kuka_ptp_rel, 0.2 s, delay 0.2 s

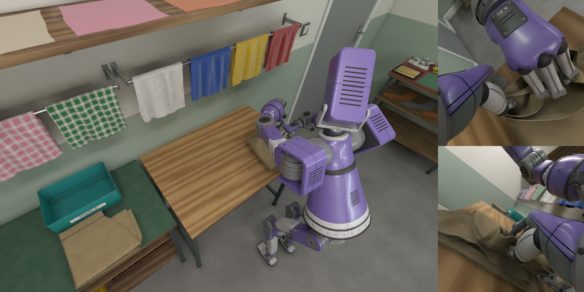R joints 51 56 -49 92 136 -59 -97, 400 -135 43, 0 57 -82, 0 82 57, 0, tips 16 47 120, 26 59 125, 3 60 125, -13 56 122. L joints 97 -13 -88 48 76 -76 -29, 492 -135 42, 0 50 -87, 0 87 50, 0, tips 15 -49 121, 22 -59 126, 3 -53 124, -12 -50 122. Torso joints 437. Base. Camera -213 690 1052, 57 -33 -75, -49 -87 2

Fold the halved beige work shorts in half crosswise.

R: PTP_REL {A1 -0.38, A2 0.19, A3 0.28, A4 -0.43, A5 0.27, A6 -0.48, A7 -0.61}
L: PTP_REL {A1 -0.31, A2 -0.03, A3 0.25, A4 -0.09, A5 -0.02, A6 0.65, A7 -0.22}
